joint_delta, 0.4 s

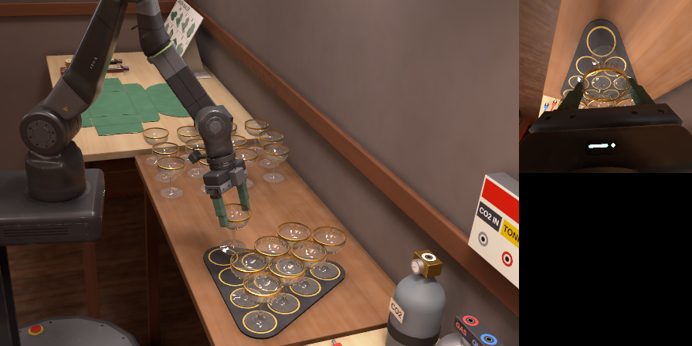R joints 15 37 107 -22 21 46, 493 -213 139, 23 -20 -95, 67 74 1, 82. Torso joints 483. Base. Camera 288 -1489 908, 18 87 -45, 98 -17 6

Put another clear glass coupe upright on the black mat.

R576537464514494458495 B500500500
